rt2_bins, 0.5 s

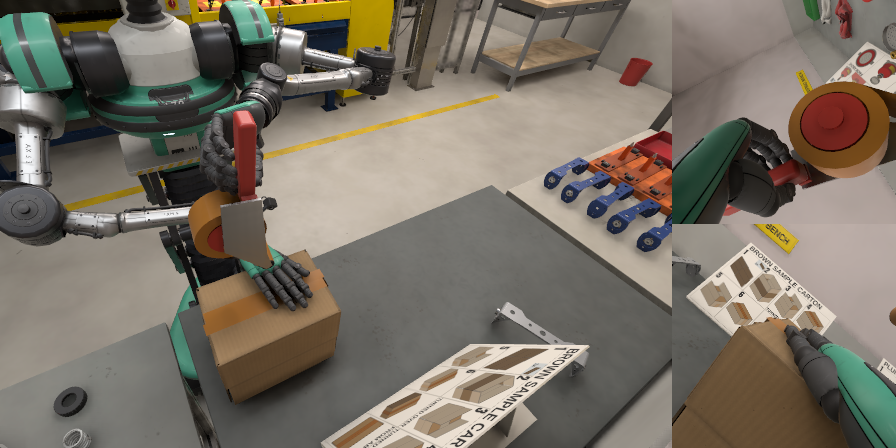R 467 84 130, 45 11 -89, 86 22 46, 29, tips 53 104 74, 26 143 97, 4 153 102, -18 145 97, -40 123 85. L 496 29 478, 98 -3 -22, 0 99 -15, 16, tips 10 -34 124, 22 -64 123, 5 -66 125, -12 -67 121, -28 -68 109. Base. Camera 895 -71 796, -60 39 -70, 49 87 7

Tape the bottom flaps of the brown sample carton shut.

0 128 127 149 128 128 128 177 130 128 128 128 128 129 128 128 128 128 128 128 128 128 128 129 218 134 118 128 127 253 130 128 128 128 128 128 128 128 128 128 128 128 129 128 128 128 128 128
